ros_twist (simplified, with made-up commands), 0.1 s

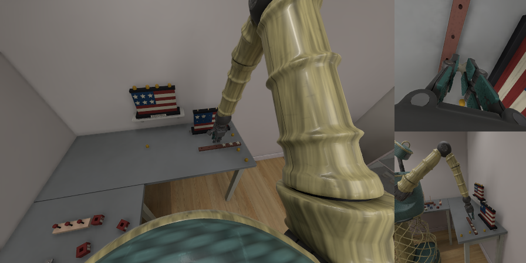R 704 -266 69, 23 0 -97, 97 -2 23, 16. Base. Head -12 44. Camera 131 -17 726, 71 -15 -69, -20 -98 0

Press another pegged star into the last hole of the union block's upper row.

twist: {linear: {x: 0.059, y: 0.016, z: 0.047}, angular: {x: 0.03, y: -0.80, z: 0.00}}
gripper: {position: 0.000}
cmd_vel: {linear: {x: 0.000, y: 0.000}, angular: {z: 0.00}}
head: {pan: 0.00, tilt: 0.00}
